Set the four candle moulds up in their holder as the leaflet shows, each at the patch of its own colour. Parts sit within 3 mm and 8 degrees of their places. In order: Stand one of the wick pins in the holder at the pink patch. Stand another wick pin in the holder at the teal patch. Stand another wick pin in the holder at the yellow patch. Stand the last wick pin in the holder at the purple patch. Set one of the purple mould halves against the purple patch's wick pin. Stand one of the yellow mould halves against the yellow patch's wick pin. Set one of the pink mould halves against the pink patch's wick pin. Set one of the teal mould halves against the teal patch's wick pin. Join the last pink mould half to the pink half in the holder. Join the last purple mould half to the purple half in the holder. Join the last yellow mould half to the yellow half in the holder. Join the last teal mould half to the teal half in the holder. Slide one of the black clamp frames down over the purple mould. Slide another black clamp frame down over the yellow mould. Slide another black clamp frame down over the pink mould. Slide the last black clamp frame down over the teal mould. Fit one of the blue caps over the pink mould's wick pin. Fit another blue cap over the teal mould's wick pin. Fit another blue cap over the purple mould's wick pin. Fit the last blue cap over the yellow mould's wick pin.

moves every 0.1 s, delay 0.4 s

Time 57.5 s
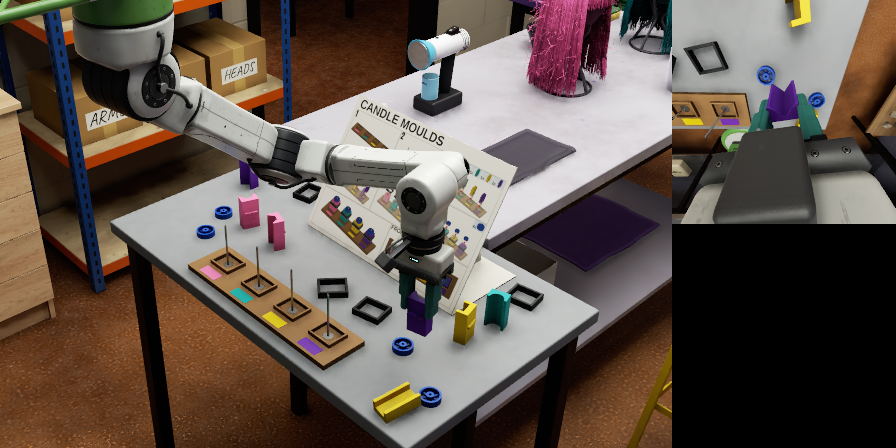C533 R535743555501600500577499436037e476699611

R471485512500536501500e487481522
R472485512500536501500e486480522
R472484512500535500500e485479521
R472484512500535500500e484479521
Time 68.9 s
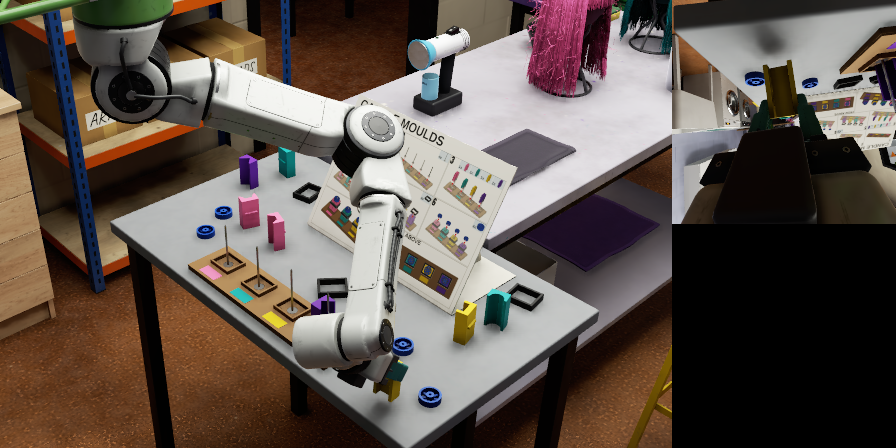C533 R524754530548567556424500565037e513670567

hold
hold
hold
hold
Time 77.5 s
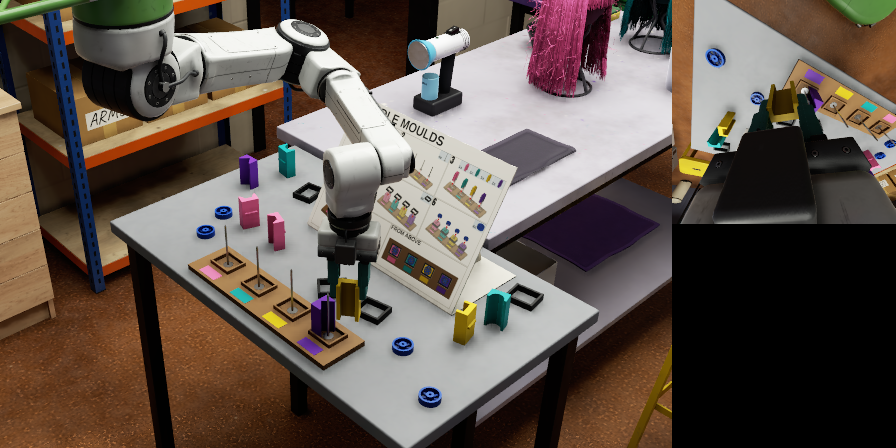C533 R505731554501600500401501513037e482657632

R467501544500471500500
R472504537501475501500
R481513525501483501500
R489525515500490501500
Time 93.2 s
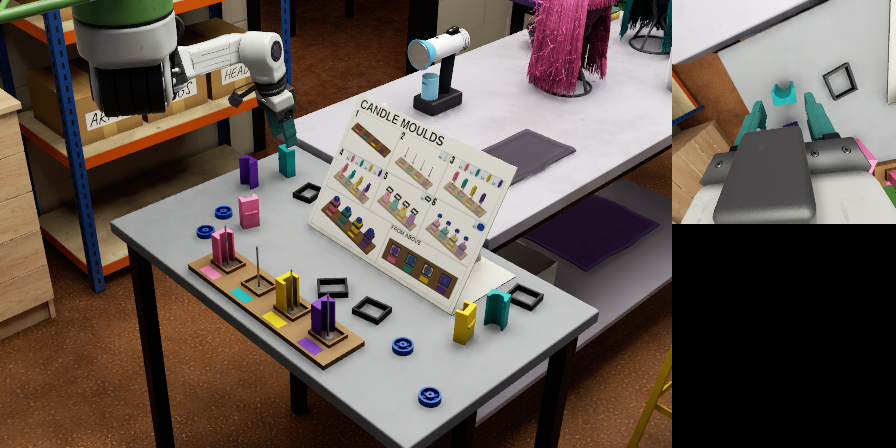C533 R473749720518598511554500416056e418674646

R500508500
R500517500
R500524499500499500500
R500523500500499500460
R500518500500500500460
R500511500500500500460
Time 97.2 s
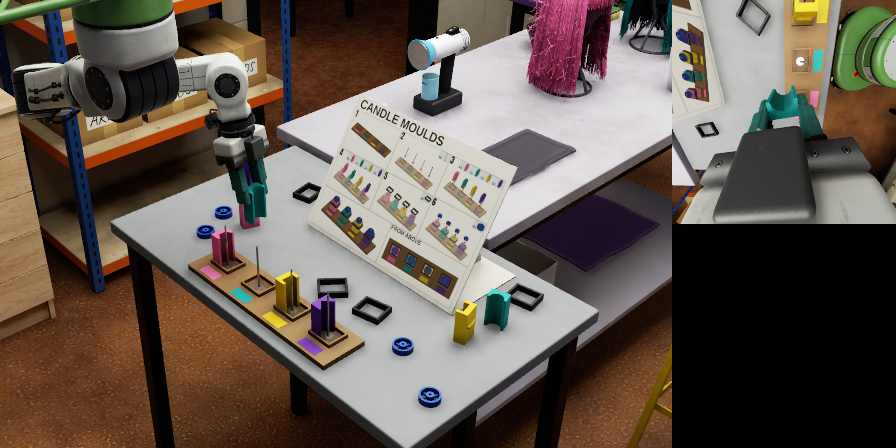C533 R462728619516598487435501424038e370675626

R500546500
R500534500
R500521500
R499510500
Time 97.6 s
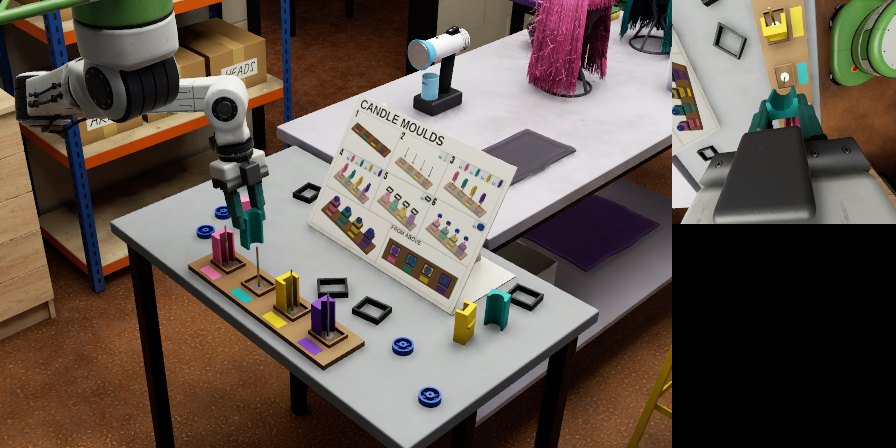C533 R461738609514598484426500433038e370680623

hold
R500500500
hold
hold
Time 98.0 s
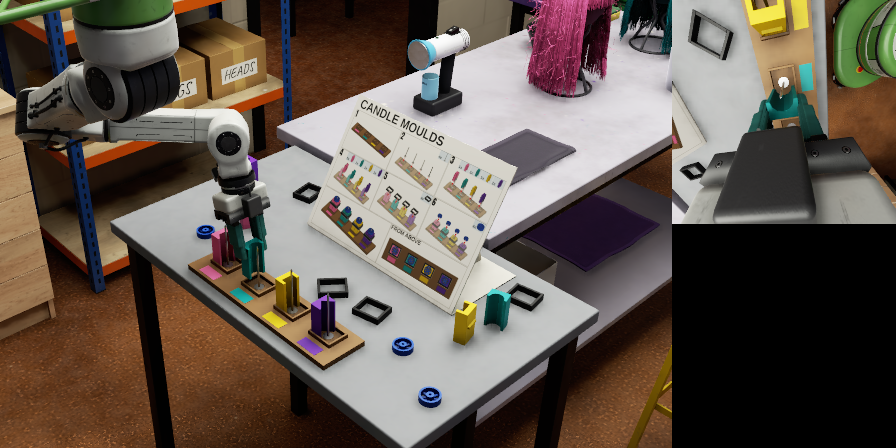C533 R461753609514598484426500433038e371685620

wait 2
R501500499
R502501497
R502503497
R501504498
R500505499
R500505500
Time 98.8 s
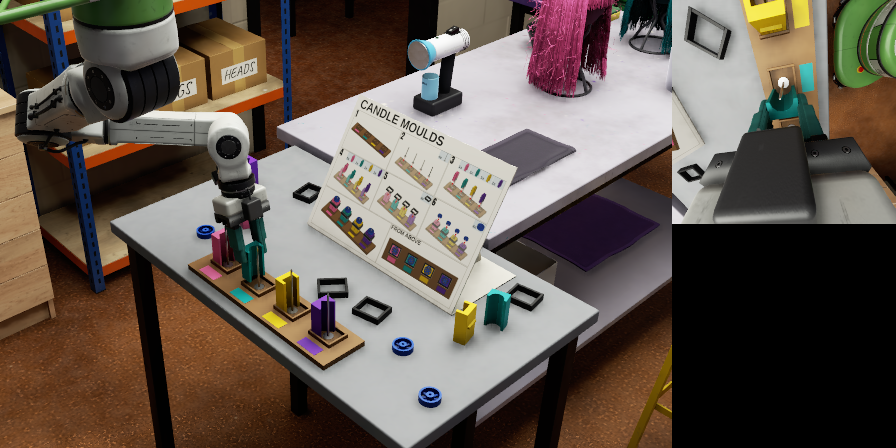C533 R461754609514598484426500433038e371686620

R500505500
R500505500
R500504500
hold
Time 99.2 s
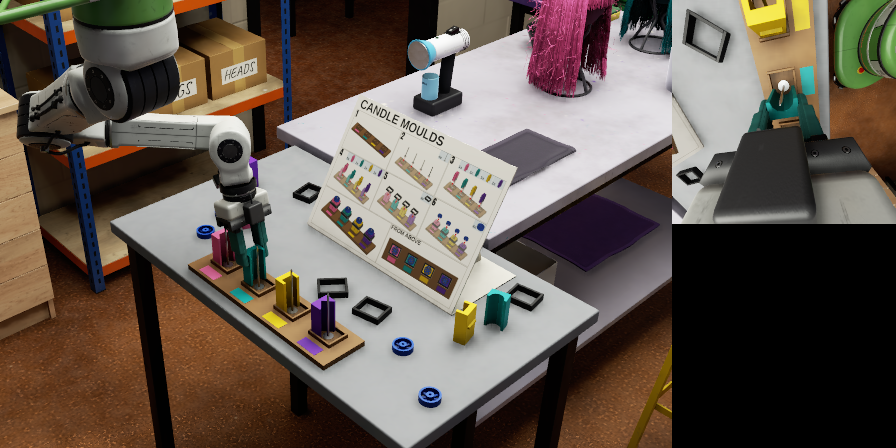C533 R462756608514598484426500433038e371687619

hold
R500501500501501500514
hold
R500501500500500500500
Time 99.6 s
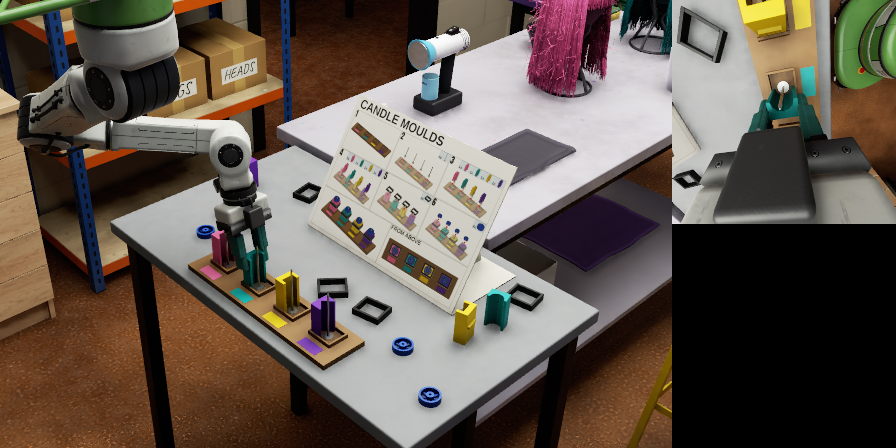C533 R462758608514598484426500433038e372687619

hold
hold
hold
R500492500
R500480500
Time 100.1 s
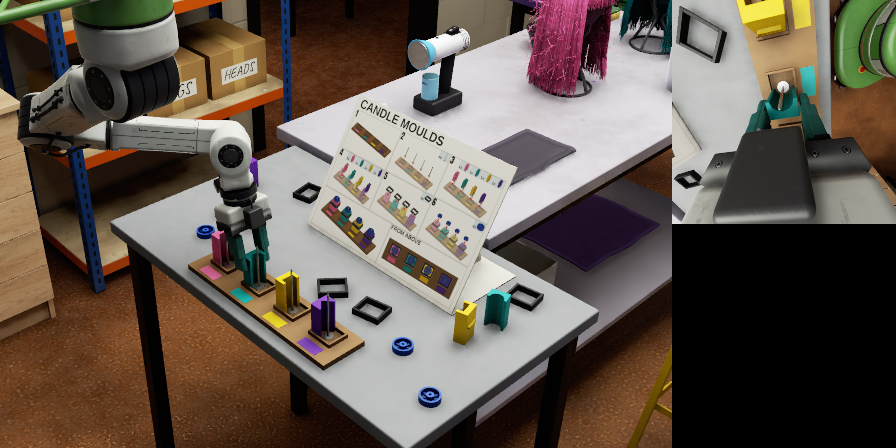C533 R462758609514598485425500433047e372687619

R499472506501501500500
R498471514501502501500
R497474528502505502504e502482514
R496479543503507503500
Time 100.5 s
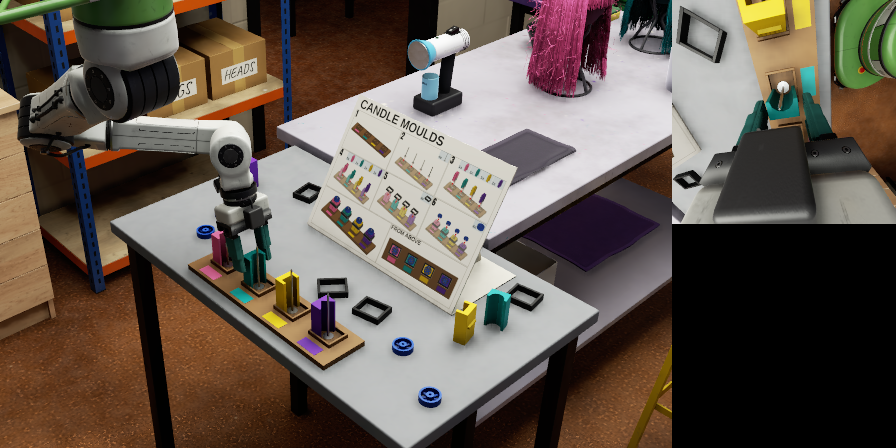C533 R462757608514598484425500433052e372687619

R494488555505509504500
R494499560506510504500
R494507562506511504500
R494511562506511503500
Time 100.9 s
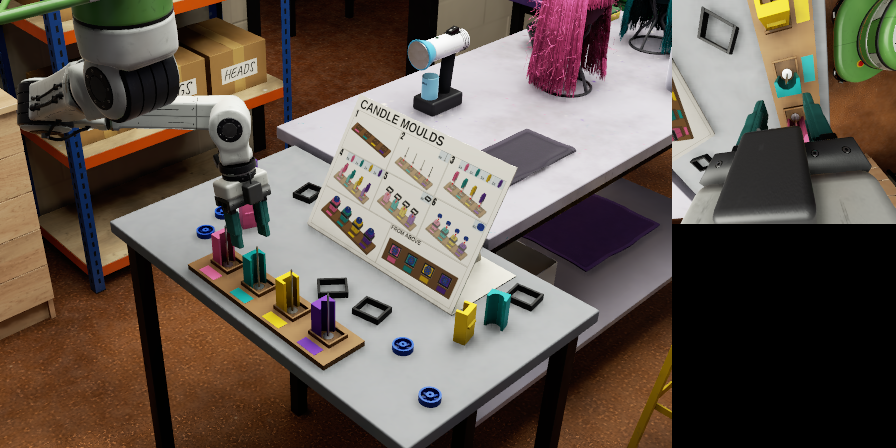C533 R461746615512598486423501436052e371680624

R494511559506510503500
R495510551505508503500
R496507539504506502500
R497505525503504501500
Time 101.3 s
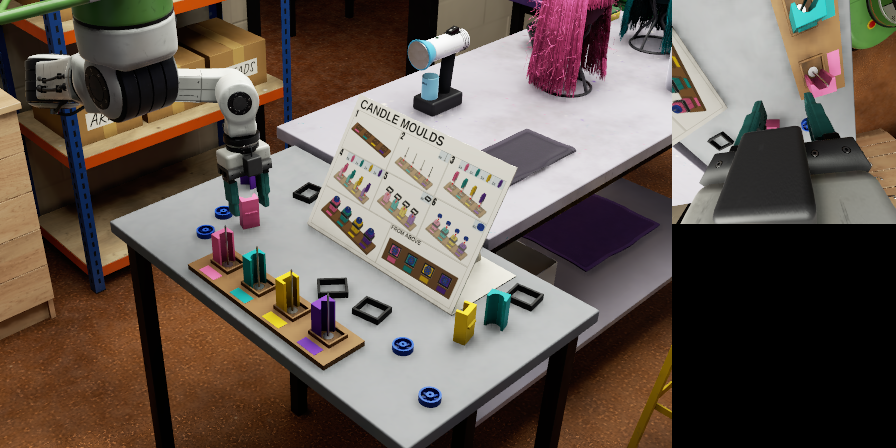C533 R458744639505600492415500448056e375672631

R499502513503502500500
R500501506502501500500
hold
hold
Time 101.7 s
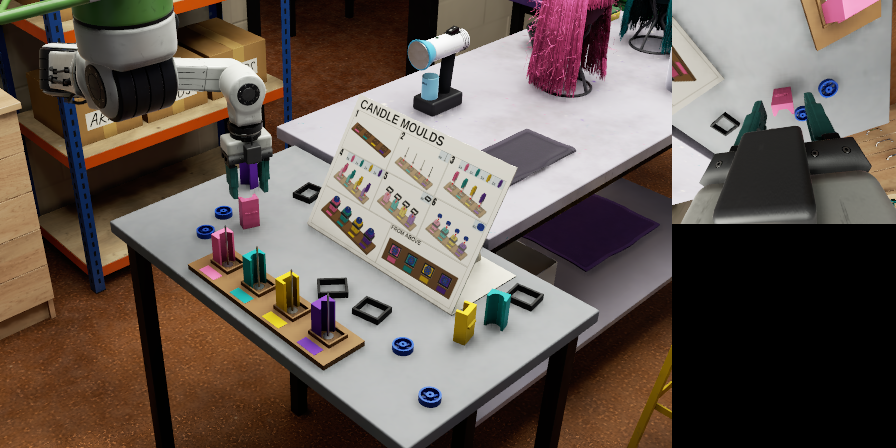C533 R456748660500600498409499458056e380669636

hold
hold
hold
R500500500
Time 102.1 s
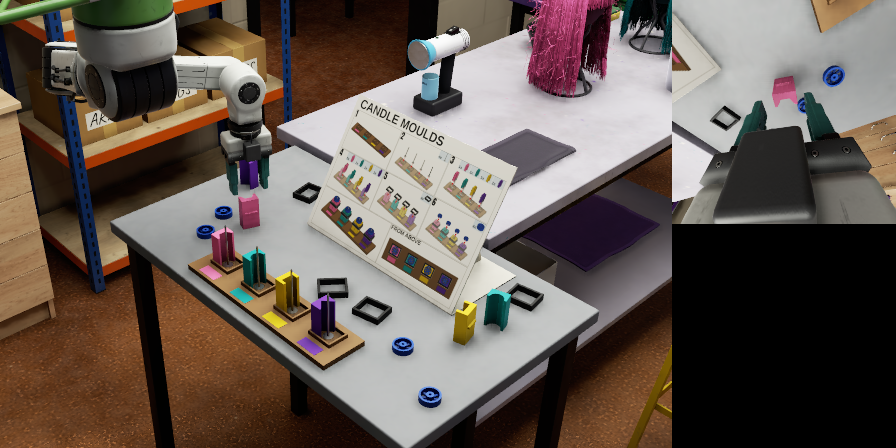C533 R456749664500600500408500460056e381669637

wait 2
R500508500
R500518500
R500524500
R500523499500500500460
R499518499500500500460
R500512500500500500460e503503500
R500505501500500500460
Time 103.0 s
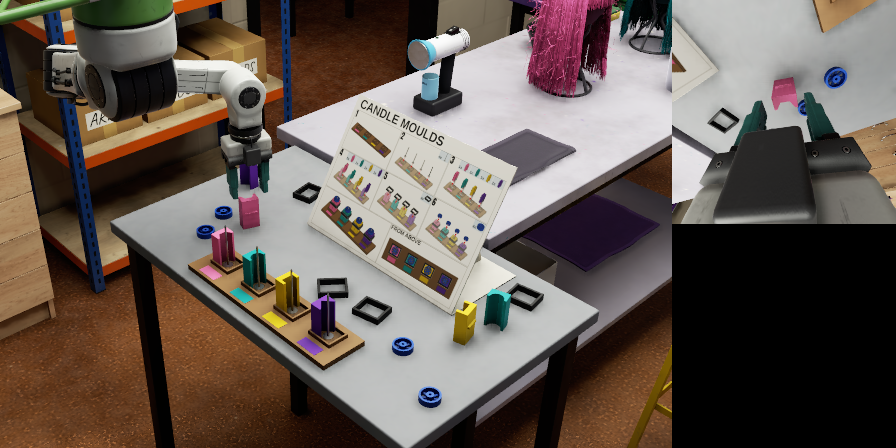C533 R456753664500600500408500460056e381671636

R500501500500500500460
R500500499500500500490
R500500499500500500490
R500500500500500500490
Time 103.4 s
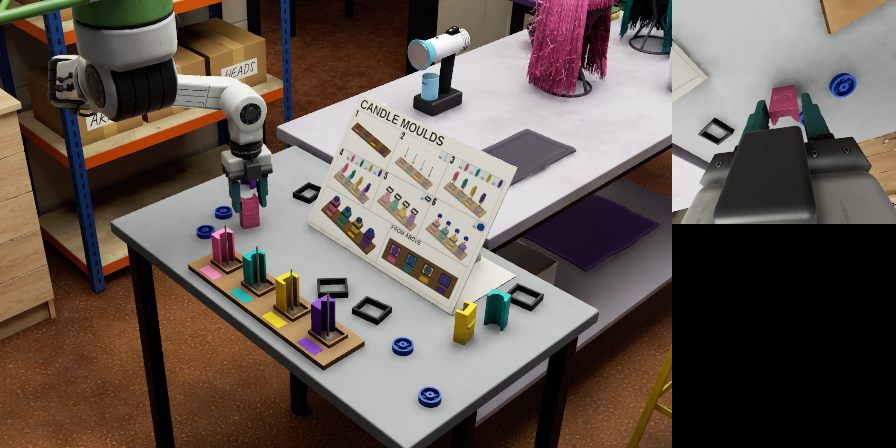C533 R456761664500600500408500460043e383675635

hold
hold
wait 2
R500488498
R499475494500499500500
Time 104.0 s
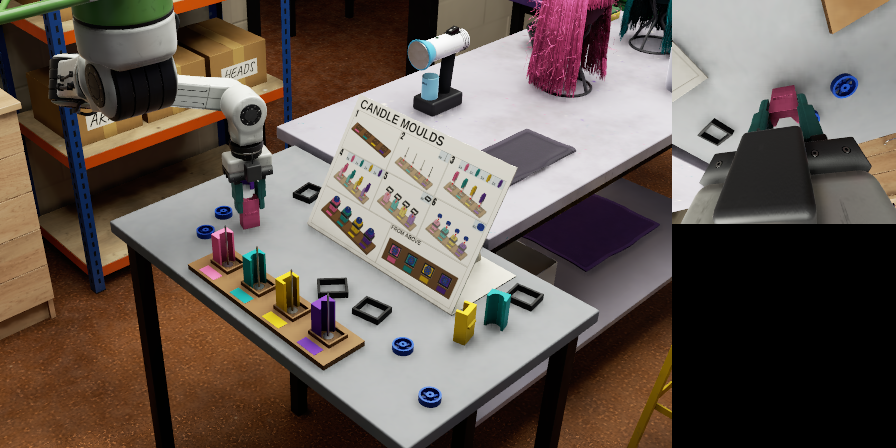C533 R456761664500600500408500460037e383675635

R498466483500496500500
R497463470500494500500
R496462459500492500500
R494462453500490500500
R494462450499489500500
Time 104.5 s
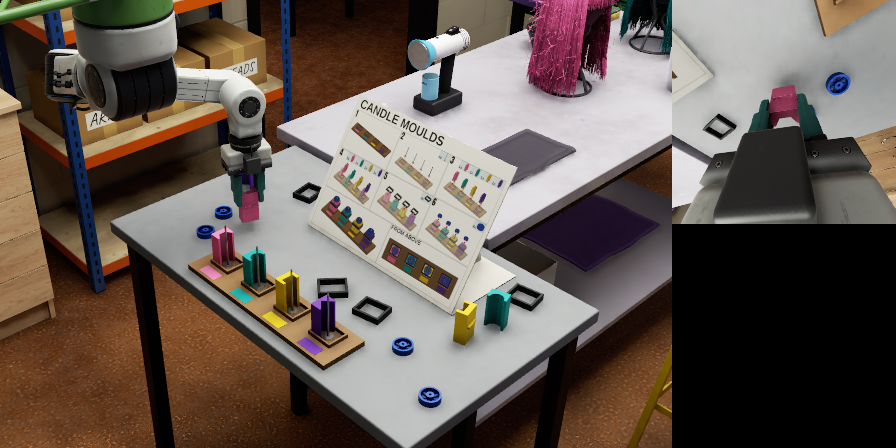C533 R456754662500600500409500459037e382672636

R495463450499489500500
R495470451499490501500
R495480453499490501500e494498497
R496496463499492500500e497504496
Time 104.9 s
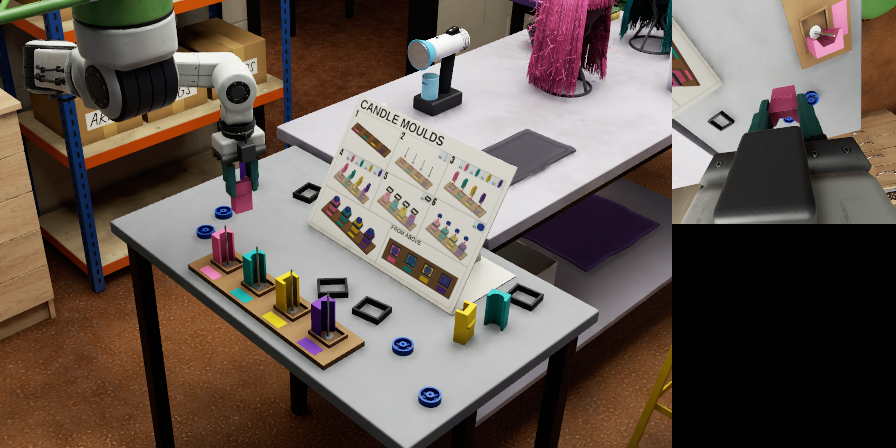C533 R454738645501600501415501448037e374667633

R497512474499494500500
R499531486
R500544494500499500500
R500547498
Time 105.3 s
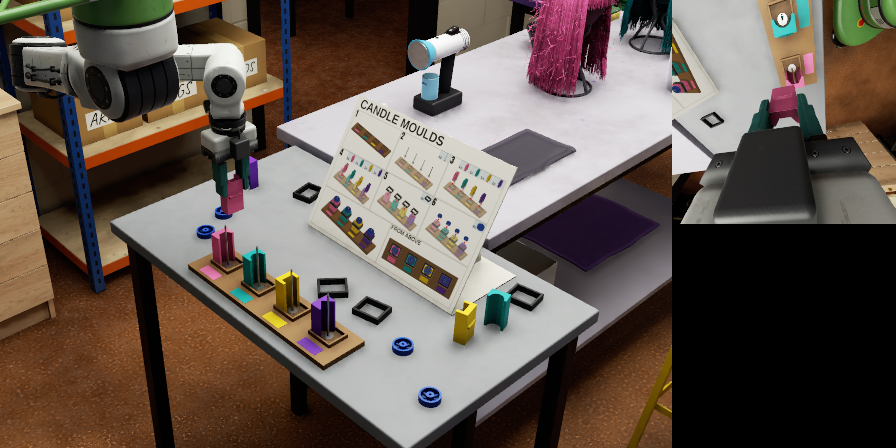C533 R452728625500600501423500436037e369664630

R500543499
R500531500
R500518500
R500507500
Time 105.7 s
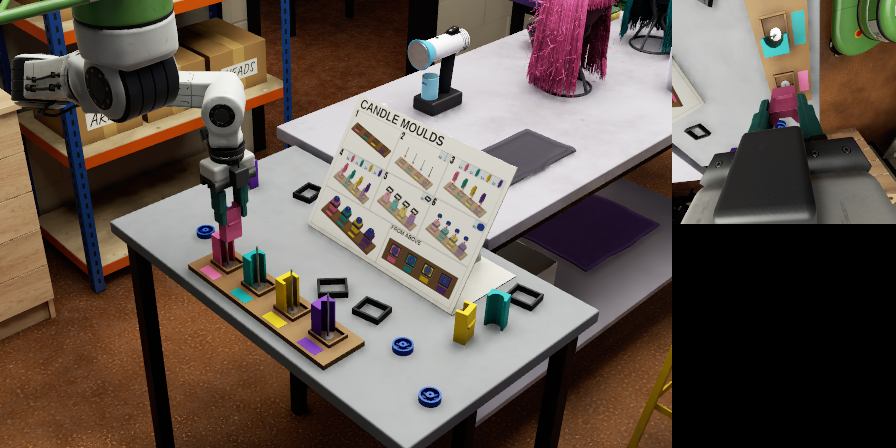C533 R451742620500600500426500433037e369671627

R500503500
hold
R500500500
hold
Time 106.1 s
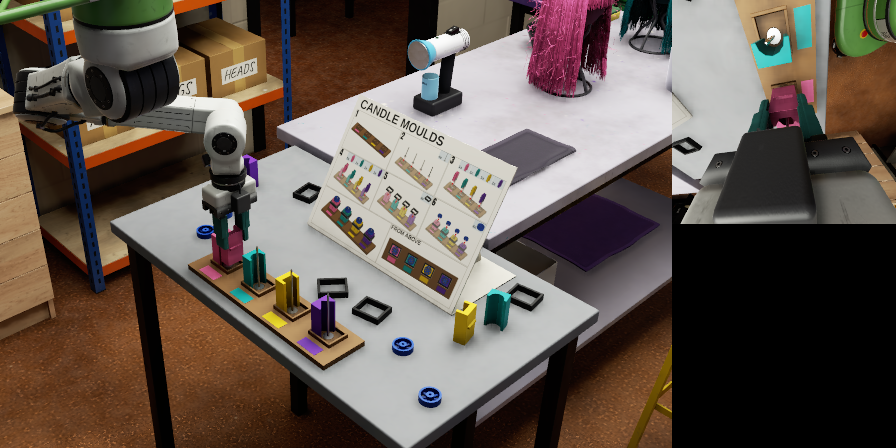C533 R451753620500600500426500433037e370677625

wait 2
R499500501
R498501502
R497503502
R499504501
R500505500
R500505500
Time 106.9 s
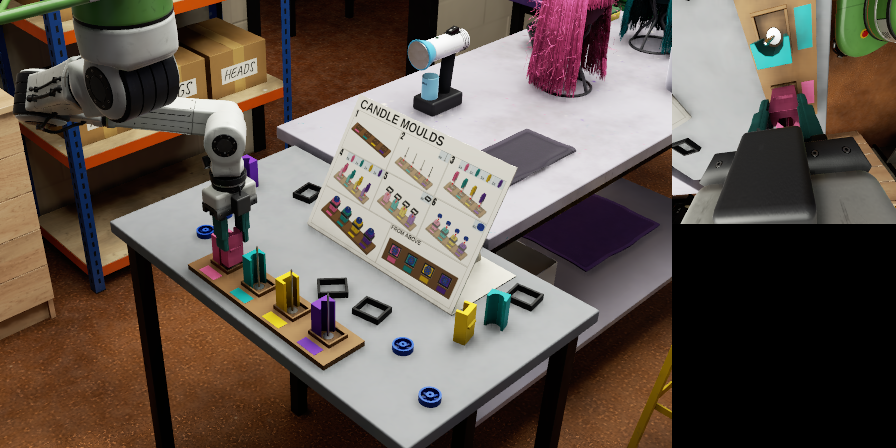C533 R451754620500600500426500433037e370678624

R499505500
R500505500
R500504500
hold
